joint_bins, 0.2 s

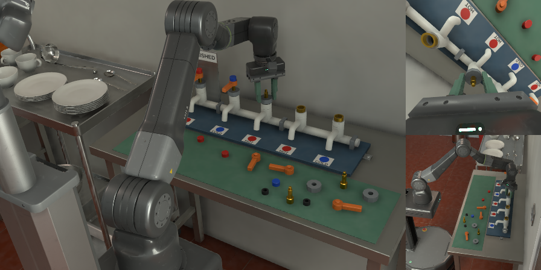R joints -11 58 48 0 74 143, 732 58 112, 0 0 -100, -73 68 0, 39. Torso joints 452. Base. Camera -481 -611 894, 66 51 -55, 56 -82 -9

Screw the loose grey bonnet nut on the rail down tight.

128 129 127 127 129 188 121 128 128 128 128
